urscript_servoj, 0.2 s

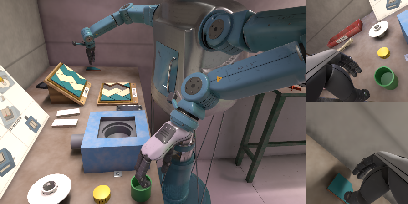R joints 92 83 -116 74 -121 72 -67, 340 -713 59, 0 0 -100, -30 -95 0, 44, tips 15 18 124, 24 76 125, 6 76 126. L joints 25 106 -53 144 26 -52 94, 328 394 112, 0 0 -100, -95 -30 0, 42, tips 15 -18 124, 23 -75 125, 7 -75 126. Torso joints 340. Base. Camera 481 707 490, -35 -81 -47, -92 38 5
servoj([1.6037, 1.4410, -2.0166, 1.2953, -2.1080, 1.2561, -1.1631]) # right
rq_move(139) # right
set_thumb([0.015, 0.018, 0.124]) # right
set_index([0.024, 0.076, 0.125]) # right
set_middle([0.006, 0.076, 0.126]) # right
servoj([0.4318, 1.8440, -0.9327, 2.5096, 0.4510, -0.9018, 1.6344]) # left
rq_move(143) # left
set_thumb([0.015, -0.018, 0.124]) # left
set_index([0.023, -0.075, 0.125]) # left
set_middle([0.007, -0.075, 0.126]) # left
set_torso([0.340])
set_base([0.000, 0.000, 0.0000])

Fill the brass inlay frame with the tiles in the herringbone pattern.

servoj([1.5927, 1.4354, -2.0204, 1.2937, -2.1087, 1.2444, -1.1547]) # right
set_thumb([0.015, 0.017, 0.124]) # right
rq_move(142) # left
set_base([0.000, 0.000, 0.0005])
